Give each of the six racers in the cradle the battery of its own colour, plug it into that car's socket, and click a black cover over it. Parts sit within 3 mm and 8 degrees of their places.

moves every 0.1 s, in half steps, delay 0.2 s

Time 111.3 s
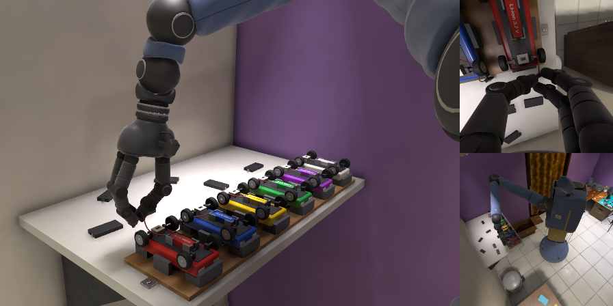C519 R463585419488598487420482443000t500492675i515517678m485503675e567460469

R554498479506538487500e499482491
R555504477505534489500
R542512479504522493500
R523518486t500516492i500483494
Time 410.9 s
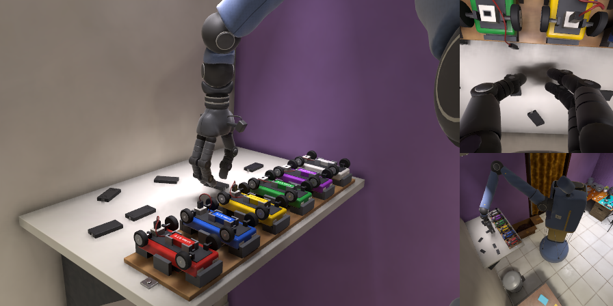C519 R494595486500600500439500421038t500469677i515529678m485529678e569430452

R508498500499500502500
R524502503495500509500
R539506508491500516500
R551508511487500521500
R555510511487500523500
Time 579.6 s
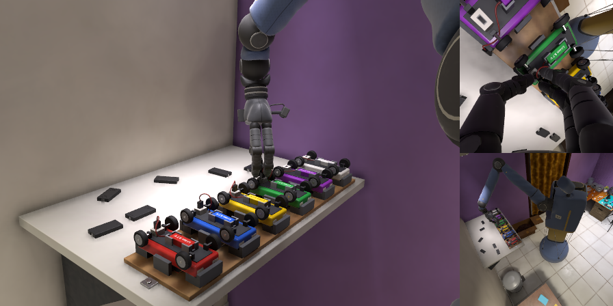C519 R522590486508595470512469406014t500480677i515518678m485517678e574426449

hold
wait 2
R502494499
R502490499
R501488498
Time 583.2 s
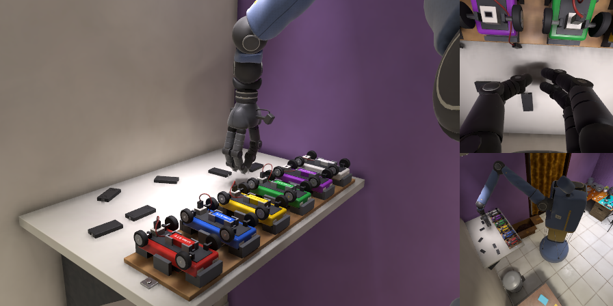C519 R512595509500600500439500421016t500480677i515519678m485519678e582436456

hold
hold
hold
R520500502496500507500t500501500m500499500
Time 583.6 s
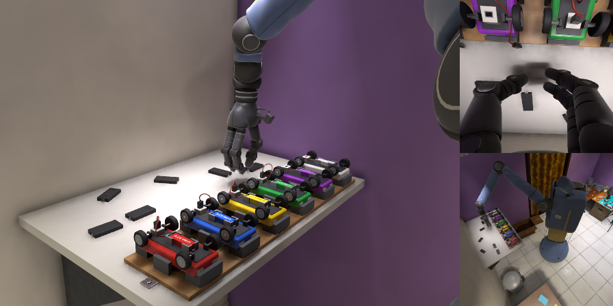C519 R512595509500600500439500421030t500473677i515526678m485526678e582436456

R538504505490500514500t500505498i500497499m500496499
R551506509486500519500t500502500i500498500m500498500
R555508511485500521500t500506498i500496499m500496499
R556514507487500521500t500499501i500499501m500500501
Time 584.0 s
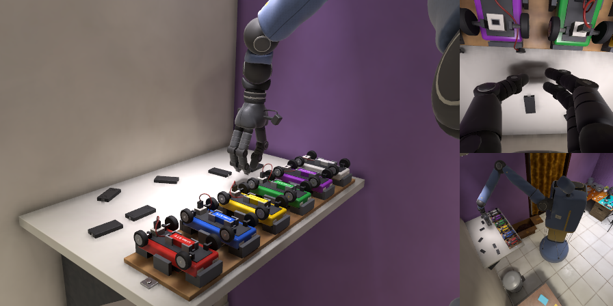C519 R520596511490599492439488422025t500476676i515524678m485523678e591438455

R554518502488500517500m500501500
R541522496493500510500m500501500
R526520491
R513512491
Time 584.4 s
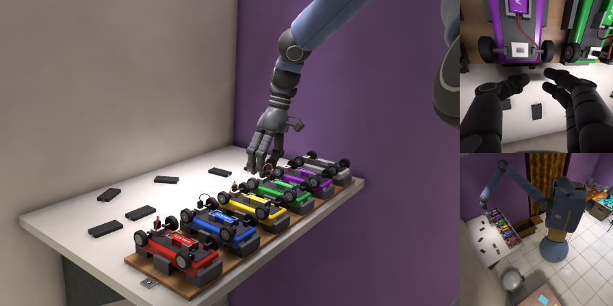C519 R529601511479597485441476423025t500476677i515523678m485523678e603442455

R504502495
R501498498500500500500
Rt500499500
Rt500504500i500495500m500496500
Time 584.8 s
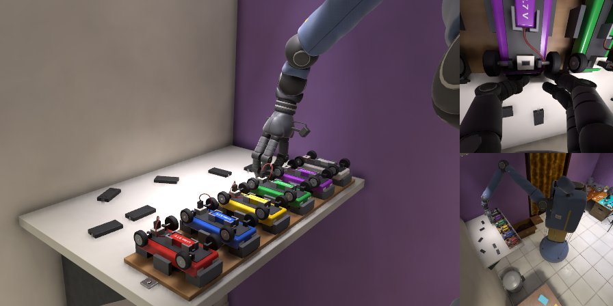C519 R530602511479597486441476423025t500476677i515523678m485523678e604442456

R501502498t500505500i500494500
R499504498m500496500
R499502498497500503500t500505500i500494499m500496500
R501500498494500505500t500505500i500494499m500496500
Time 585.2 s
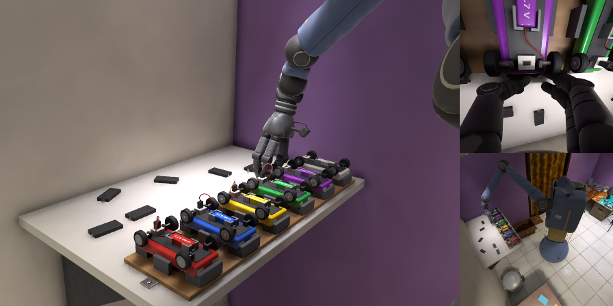C519 R530603511479597485441476423016t500480677i515518678m485519678e604443456

R502498499492500506500t500505500i500494500m500496500
R502498499491500508500t500505500i500500501m500496500
R502498499491500508500t500501500i500501500m500496500
R502498499494500505500t500499500m500496500
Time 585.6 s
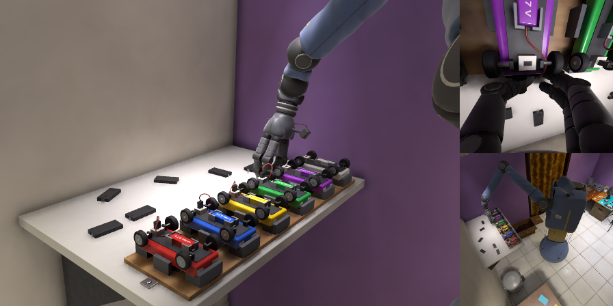C519 R530603511476595480443469424008t500485677i515515679m485515678e606445457

R502496499497500503500m500495500
R501492498m500495500
R501486498m500495500
R500482500t500504499i500497499m500498499
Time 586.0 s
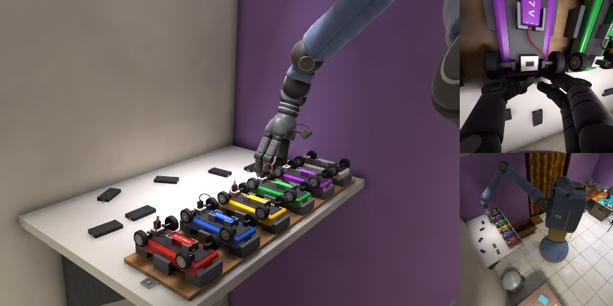C519 R529603511473594477444466425006t500484677i515516678m485510678e607447457

Rt500511496i500491497m500494497
Rt500518492i500485494m500490494
Rt500517492i500485494m500489495
Ri500485494m500490496
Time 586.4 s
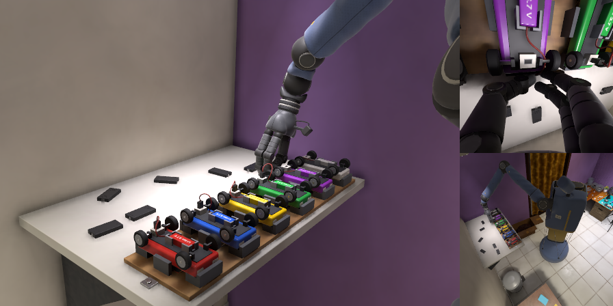C519 R529601511473594477444465425000t500494673i515513677m485505675e608446457

hold
hold
hold
hold
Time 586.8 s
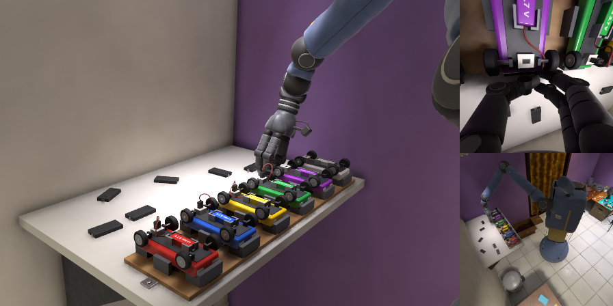C519 R529601510473593477444465425000t500496672i515511677m485505676e608446457

R501498498
hold
Rm500490496
Rt500510495
Rt500509496i500488495m500491496
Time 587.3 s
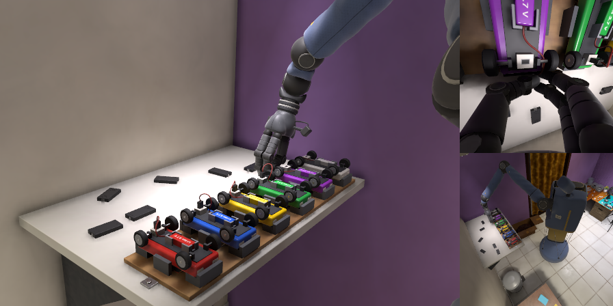C519 R529601510473594477444465425000t500496673i515511677m485505676e608446457

Rt500500499i500495498m500499499
Rt500487502i500507500m500512501
Rt500480504i500513501m500518502
Ri500514501m500517502
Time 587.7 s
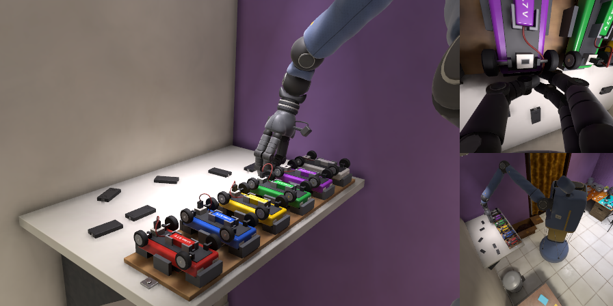C519 R529601510473594477444465425000t500493673i515512677m485506676e608446457

R501496498i500509501
hold
Ri500500501
Ri500499500
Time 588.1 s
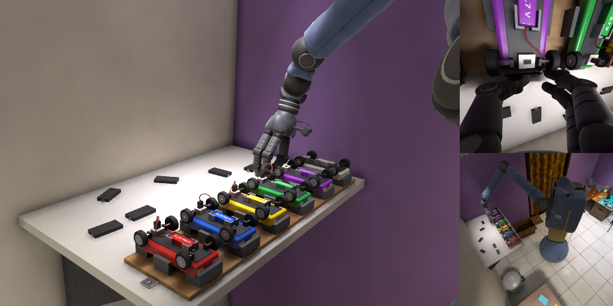C519 R529601511473594477444466425025t500476677i515524678m485523678e608446457

R499502502
R498504506
R499502504
hold
hold
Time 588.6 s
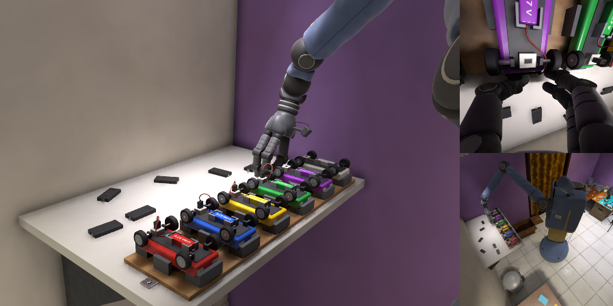C519 R529602511473594477444465425025t500476677i515523678m485523678e607447457

hold
hold
hold
hold
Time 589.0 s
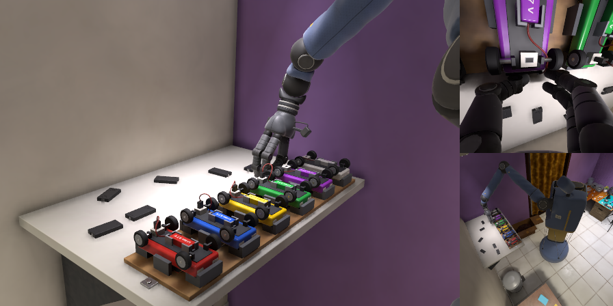C519 R529602511473594477444466425025t500476677i515523678m485523678e607446457

hold
R499498498
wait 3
Rt500497500i500502500m500502500
hold
Ri500502500m500502500
hold
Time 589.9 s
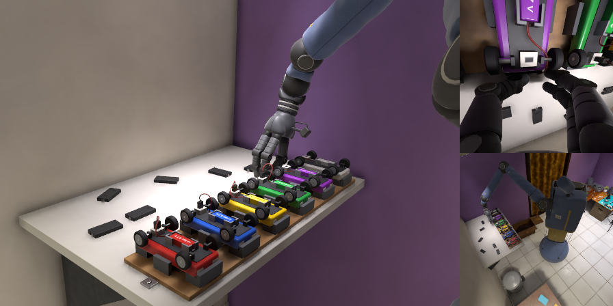C519 R529602511473594477444466425029t500473677i515525678m485525678e607447457

R498492499
R486482504
R480476511503500497500
R487478523509500490500
R493482531513500483500
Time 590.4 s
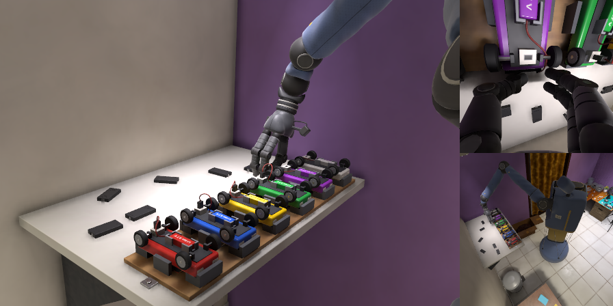C519 R527600512473594478444466425030t500473677i515525678m485525678e605446457

R497486537517500478500
R499486539520500477500
R499484539519500479500
R498486535518500481500
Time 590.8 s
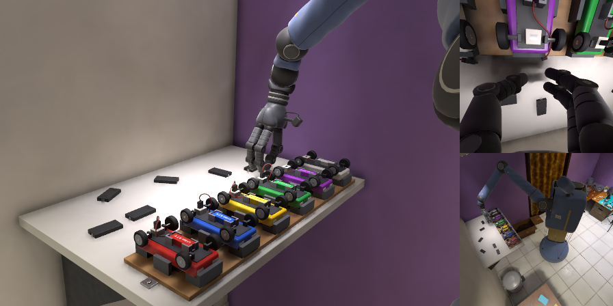C519 R526597521487599489440484422030t500473677i515525678m485525678e594441457

R498488527515500484500
R499492518510500488500
R501494509
hold
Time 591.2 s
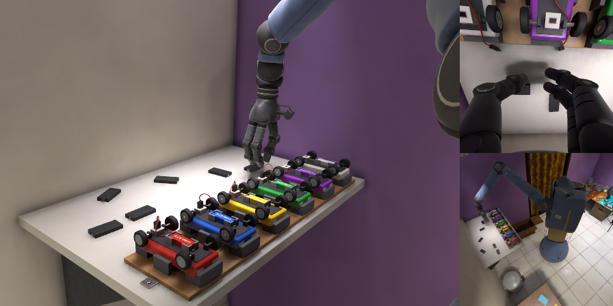C519 R526595528499600499439499421030t500473677i515525678m485525678e584438457

hold
hold
hold
hold
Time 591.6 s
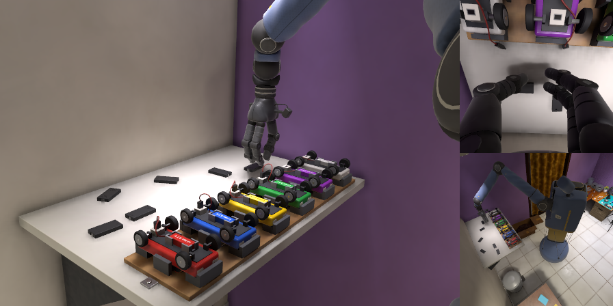C519 R526595528500600500439500421030t500473677i515525678m485525678e583438457

R503496497
hold
R502496499
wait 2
R491496483
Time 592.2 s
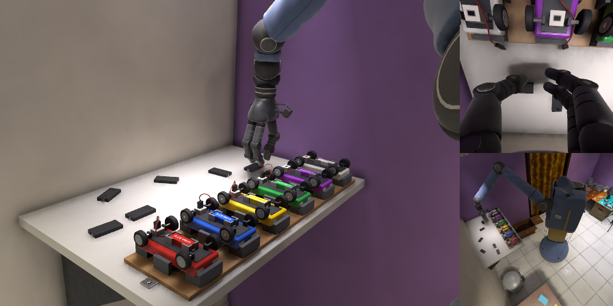C519 R526595528500600500439500421030t500473677i515525678m485525678e583438457

R477496466
R465496452
R459498444
R459498442
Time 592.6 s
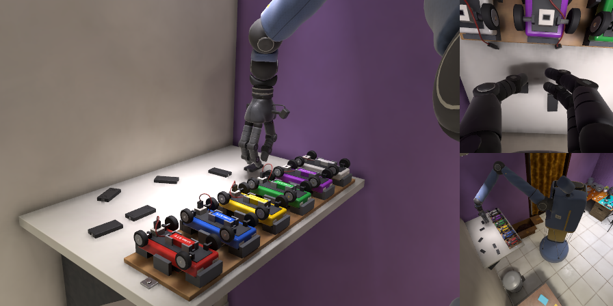C519 R521595521500600500439500421030t500473677i515525678m485525678e583437456

R462498445
R469498457
R478498468
R489498482
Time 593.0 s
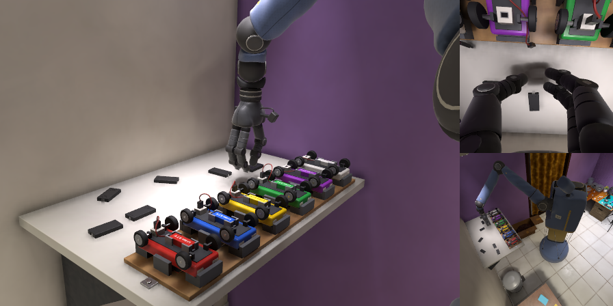C519 R513595511500600500439500421030t500473677i515525678m485525678e582436456

hold
hold
hold
R518500501494502506500t500503499i500498500m500499500
R535504502488500511500t500508497i500494498m500495498
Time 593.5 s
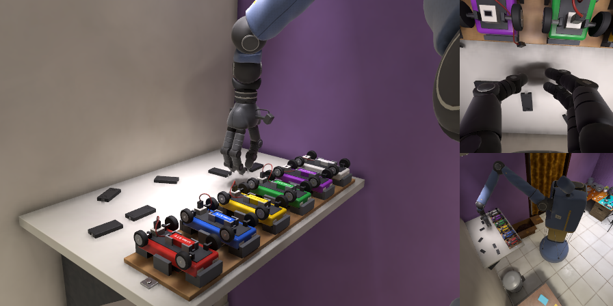C519 R512595509500600500439500421030t500473677i515525678m485525678e582436456

R549508504485500516500t500504499i500498500m500498500
R553510504484500518500t500508497i500494498m500494498
R554516502484500518500t500497501i500502501m500501501
R549520498485500514500
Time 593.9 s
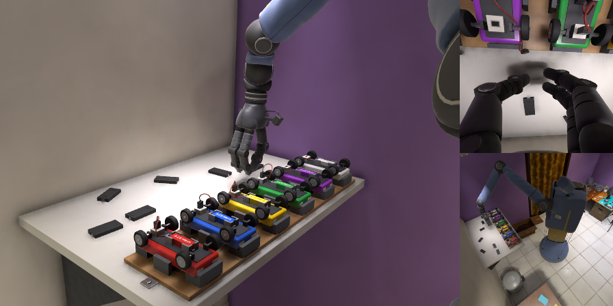C519 R519597510491599491439488422022t500478675i515522677m485523677e593439456

R538522493491500508500t500495502
R526520489497500503500
R513512491
hold
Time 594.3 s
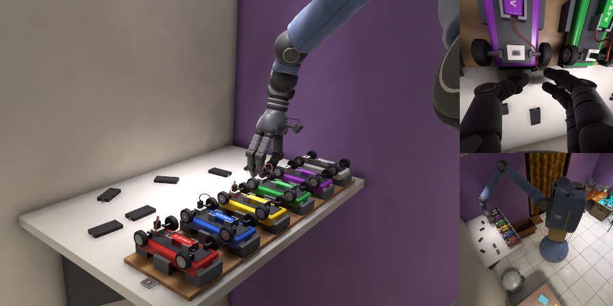C519 R528602509483597483441476423025t500476676i515523678m485523678e601442457

R501500496
hold
Rt500503500i500496500m500496500
R501502496t500504500i500495500
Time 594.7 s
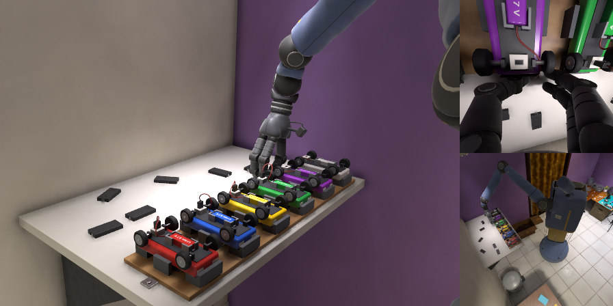C519 R529603509483597483441476423025t500476676i515523678m485523678e601443457

R499504496i500495500m500495500
R499502496499500502500t500504500i500495500m500495500
R501498496497500503500t500504500i500495500m500495500
R503496497494502505500t500504500i500495500m500495500
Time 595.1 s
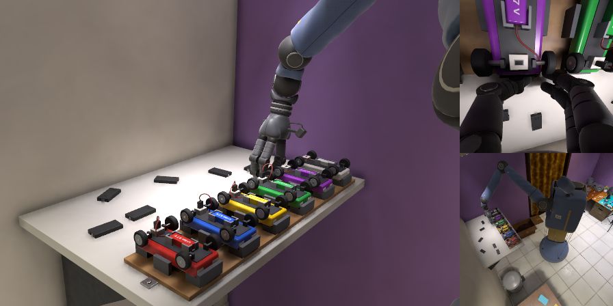C519 R528604509483597483441475423016t500479676i515518678m485518678e601443457

R503498497494502505500t500504500i500495500m500495500
Rt500504500i500495500m500495500
R503498497497500503500t500504500i500495500m500495500
R501496496t500502500i500499500m500495500
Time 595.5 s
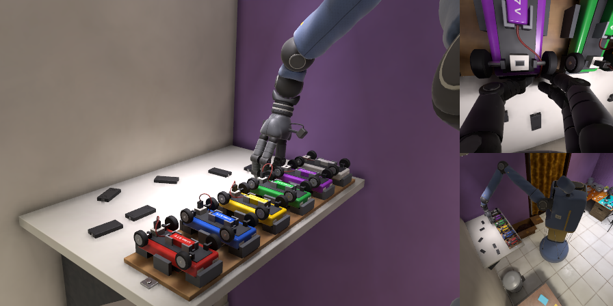C519 R528604509480596479442471424007t500483676i515513678m485513678e602445457

R501492498t500501500i500498499m500499500
R501488498t500507497i500493497m500496498
R501484498t500514494i500488495m500491496
R501486498t500519491i500484493m500488494
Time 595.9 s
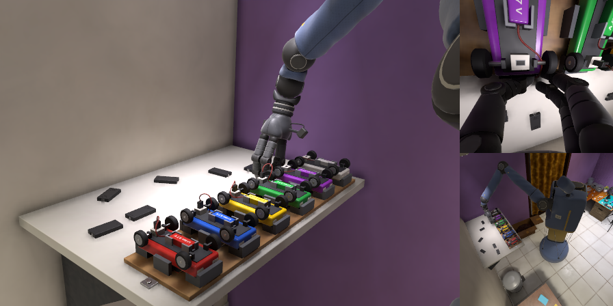C519 R528603509479595478442470424002t500485676i515512678m485508677e603445457

Rt500514494i500485494m500492496
Rt500507498i500488495m500499500
Rt500503499i500489496m500503501
Rt500504499
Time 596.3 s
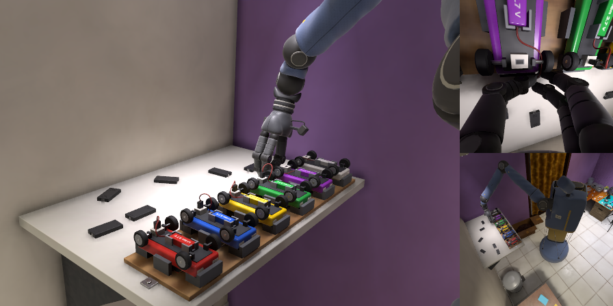C519 R528602509479595478442470424000t500488675i515513679m485502675e603444457

hold
R499496498
hold
hold
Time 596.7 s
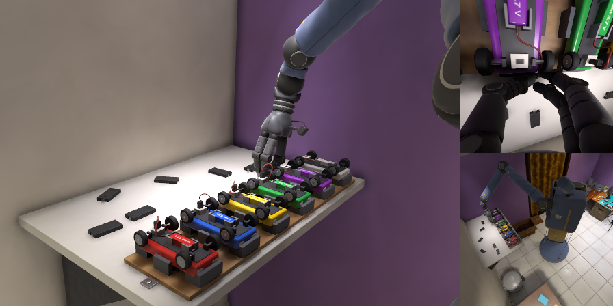C519 R528602509479595478442470424000t500487676i515512679m485504675e603444457

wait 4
R499498498501504496500
R498498499502506492500
R498498499503506490500
R500498500503508490500
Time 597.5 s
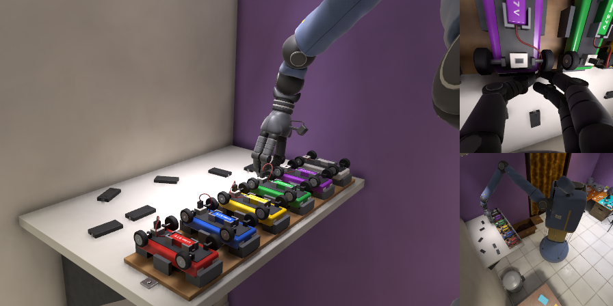C519 R528602509481596479440472425000t500487676i515512679m485504675e602444457

R498498499504508493500
R498496499504506493500
R500496500505506491500
R500498500505508491500
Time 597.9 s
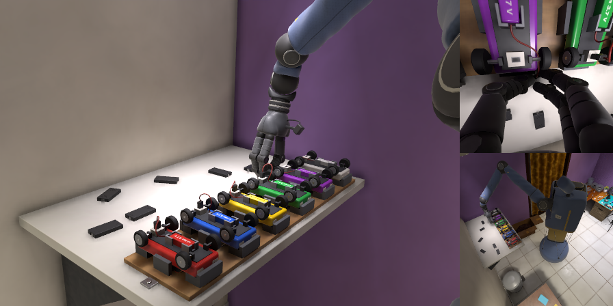C519 R528602509486597483435478428000t500487676i515512679m485504675e599443457

R498498499504508493500
R501498498502506492500
R500498500503506490500
R498498499505508491500
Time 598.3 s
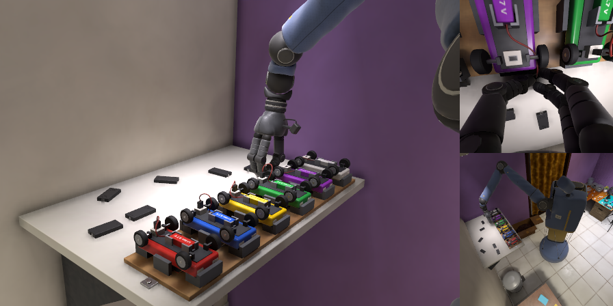C519 R528602510490599486430483431000t500487676i515512679m485504675e596442457

R498498499504508493500
R499498498504506493500
R500498500504506493500
R500500500504506493500
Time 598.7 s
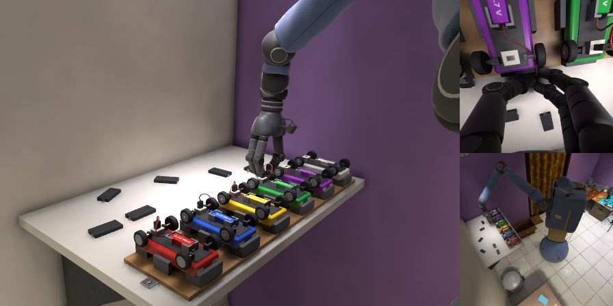C519 R527602510495599489426489434000t500487676i515512679m485504675e593441458

R498498499505508491500
R499498498505508491500
R498498499506506494500
R500498500506506494500
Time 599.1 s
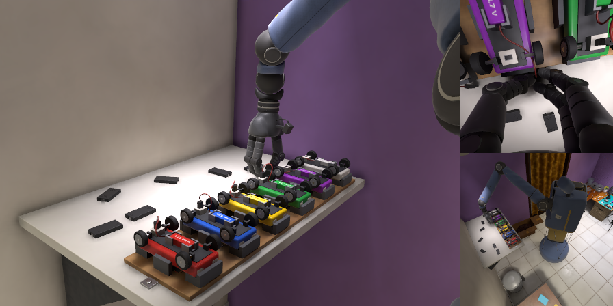C519 R527603511502600493421497438000t500487676i515512679m485504675e589441458

R500498500504508493500
R500500500504508493500e472508508
R500504500504506495500
R501506498504502495500
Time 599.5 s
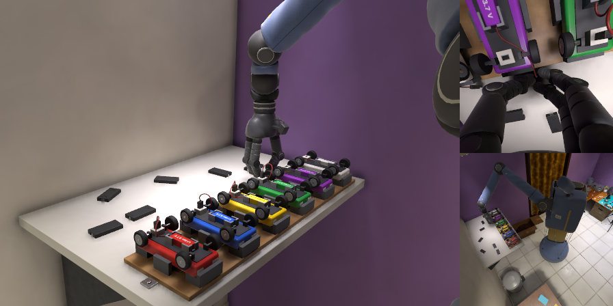C519 R527603511506600496418503443000t500487676i515512679m485504675e586441458

hold
Rt500505498i500489495
hold
hold
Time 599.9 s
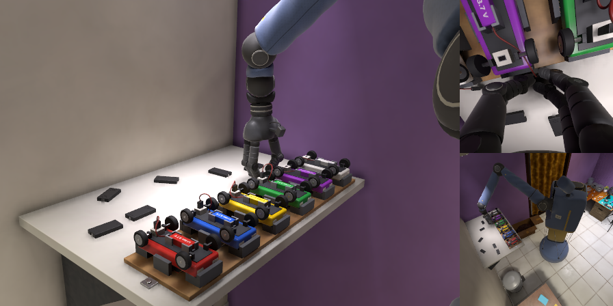C519 R527604511509600497418506443000t500487676i515512679m485504675e584442459

hold
Rt500503499i500494498
Rt500501500i500500501
Rt500499500i500502500m500502500
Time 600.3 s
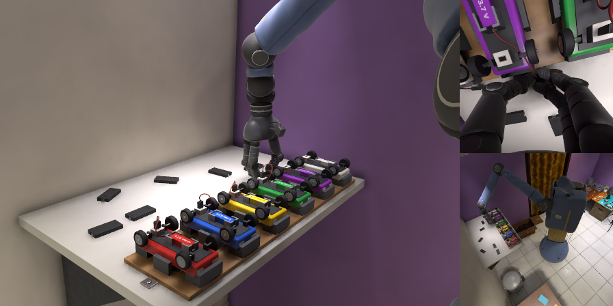C519 R527604511509600497418506443000t500486676i515512678m485504675e584441459

Rt500497500i500503500m500503500
Rt500496500i500503499m500505500
Rt500496499i500503499
Rt500498500i500503500m500506501
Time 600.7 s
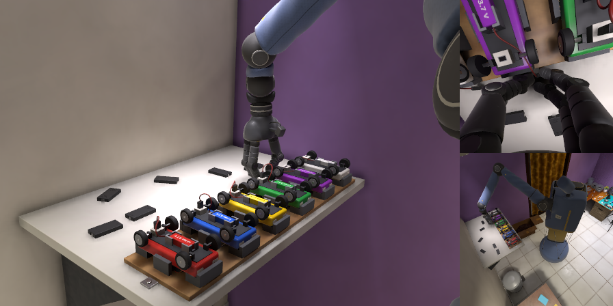C519 R527604511509600497418506443003t500484676i515515679m485506675e584441459

Ri500502500m500507502
Ri500501500m500507503
hold
R501496498m500503501
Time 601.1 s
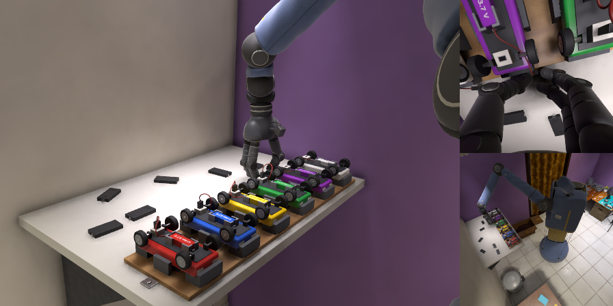C519 R527604511509600497418506443011t500481676i515517679m485513676e584442459

R501494498m500502500
hold
hold
hold
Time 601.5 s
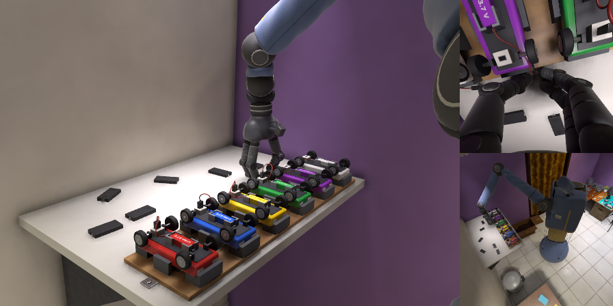C519 R527604511509600497418506443013t500481676i515518678m485517678e584441459

R502496499498500501500
R502496499495500503500
R504496499495498503500
R505498497495498503500
R503498497495498503500
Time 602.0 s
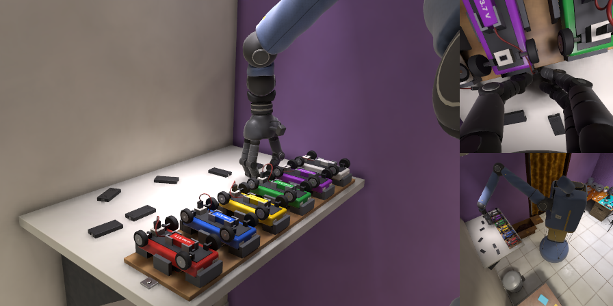C519 R527604511507600494418503443013t500481676i515518678m485517678e585442459

R502496499495498503500
R502496499495498503500
R502496499495498503500
R502496499493498502500
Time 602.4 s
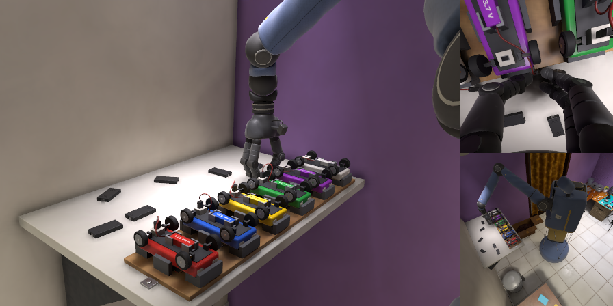C519 R527604511506599491419499441013t500481676i515518678m485517678e585442459

R502496499493498502500
R503498497495498503500
R505498497495498503500
R504496499495496503500
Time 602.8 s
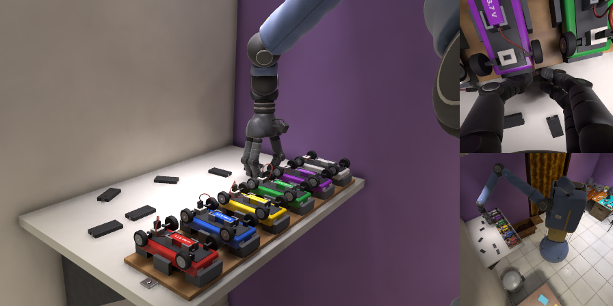C519 R528604511504599487420495440013t500481676i515518678m485517678e586443460

R502496499495496503500
R502496499495498503500
R502496499495498503500
R503496497495498503500
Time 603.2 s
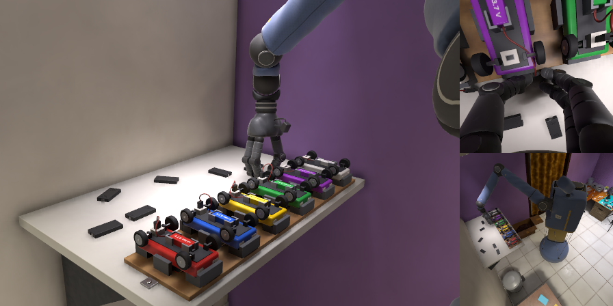C519 R528604511503598483421492439013t500481676i515518678m485517678e586444460

R503498497495498503500
R502498499493498502500
R502496499493498502500t500499500
R502496499495498503500
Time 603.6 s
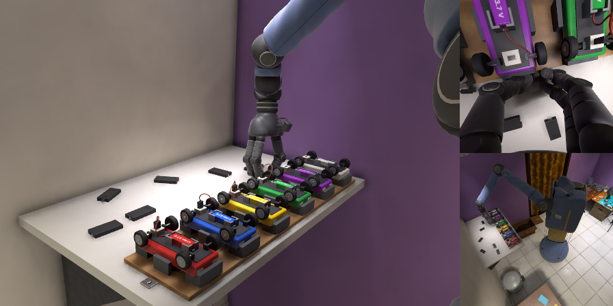C519 R528604511501598479422487438013t500482676i515518678m485517678e586445461

R503496497497498503500
hold
hold
Rt500504500i500494499m500496500
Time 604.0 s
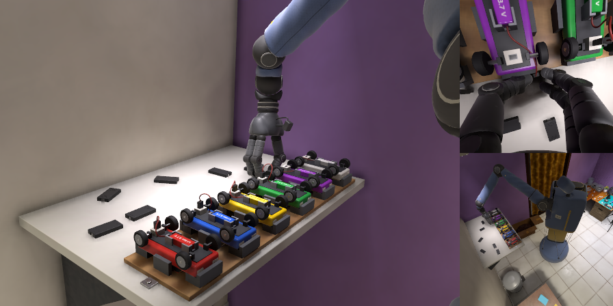C519 R528603510500597476424484437014t500481676i515518678m485517678e586445461

hold
Rm500496500
Rt500504500i500496500m500496500
Rt500499500i500501500m500496500
Rm500496500
